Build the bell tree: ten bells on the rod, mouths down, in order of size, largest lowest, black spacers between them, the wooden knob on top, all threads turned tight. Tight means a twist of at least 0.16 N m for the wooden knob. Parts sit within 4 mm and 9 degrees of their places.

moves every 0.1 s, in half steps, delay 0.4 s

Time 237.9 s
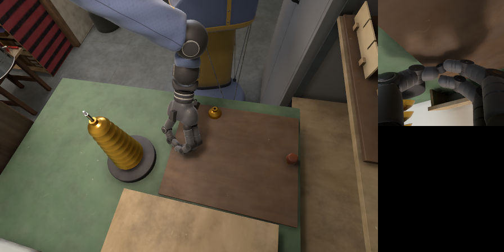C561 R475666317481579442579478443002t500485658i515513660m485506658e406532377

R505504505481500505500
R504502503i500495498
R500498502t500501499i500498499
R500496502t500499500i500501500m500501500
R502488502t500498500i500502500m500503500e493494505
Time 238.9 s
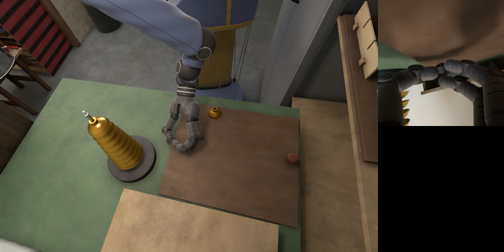C561 R475665317481559422586471457006t500483659i515515661m485508658e421533371

R503498505534498491500i500501500
R504496503534500491500m500502500
R504496503530500492500
R504494501526498492500e453524513
R502494500517498495500e459534506
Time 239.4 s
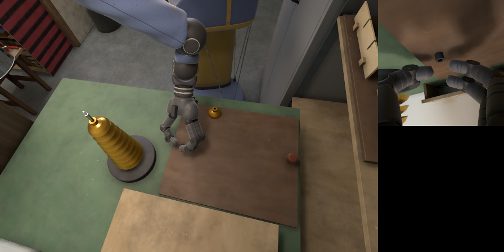C561 R475665318484575436584477451024t500475658i515523660m485522660e407532377

R500496500510500498500e470534499
hold
hold
hold
hold
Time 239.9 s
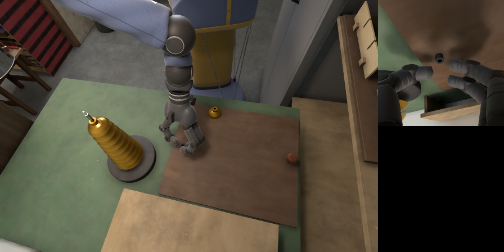C561 R476665318489588455583483447025t500475659i515523660m485523660e395535381

hold
R503504505
R505510509
R505510507
R503510505
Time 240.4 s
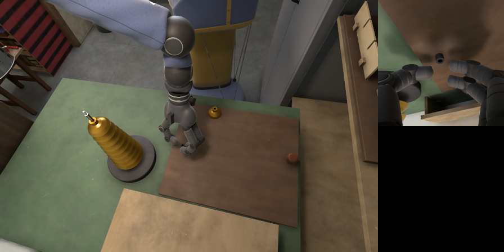C561 R476665318489589456583484447025t500475659i515523660m485523660e393537381

R501510504
R502508502
hold
hold
Rt500505500i500496500m500496500
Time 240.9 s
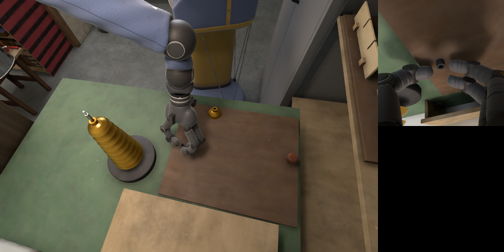C561 R476668319489589456583484447025t500475659i515523660m485523660e394539380

Rt500506500i500495500m500495500
Ri500495500
Rt500503500i500495500m500495500
Rt500503500i500495500m500495500
Rt500503500i500495500m500495500
Rt500503500i500495500m500495500
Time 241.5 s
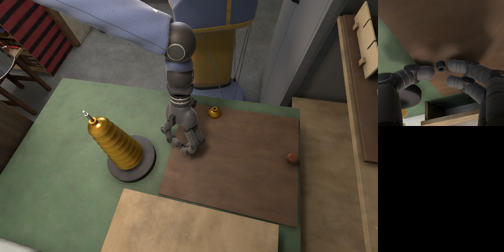C561 R476669319489589456583484447018t500479659i515520660m485520660e394540379

Rt500499500i500500499m500495500
Ri500500499m500495500
Rm500495500
Rt500503499i500497500m500500499
Rt500505498i500496499m500500499
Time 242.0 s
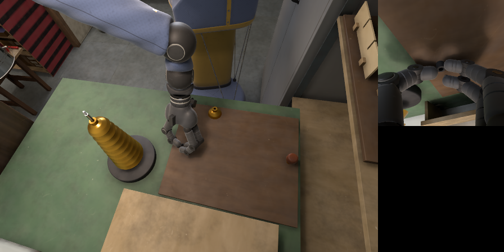C561 R476669319489589456583484447008t500483659i515514661m485513660e394540379

R502494502t500506497i500495498m500500498
R501478504
R501456504500498500500i500494497m500498499
R502428502500494500500t500503499i500495498m500500501e481466529
R502406502500492500500t500502499i500496498m500501501e478454539
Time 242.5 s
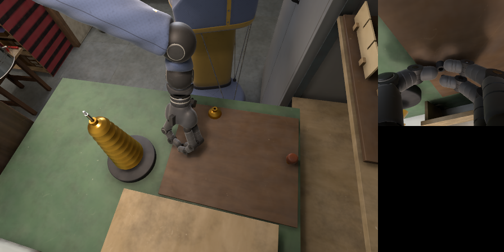C561 R476669319489589456583484447005t500483659i515514661m485509659e394540379

R503394505500492500500e475454543
R502390502500492500500e475456545
R502392500500492500500t500503499i500495498e477458545
R502392502500492500500e479460543
R500390502500490502500t500504498i500494497m500499499e481462544
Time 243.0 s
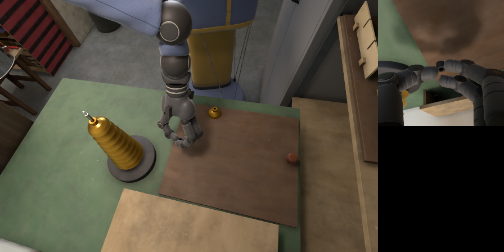C561 R476654319491589455585483450004t500484659i515514661m485508659e391532386

R496390501502490502500e479466543
R484392500502488500500t500505498e468474550
R470398495500484500500m500499500e455484554
R451406492500480500500i500493497e442498558
R437416490500478500500m500499500e434510559
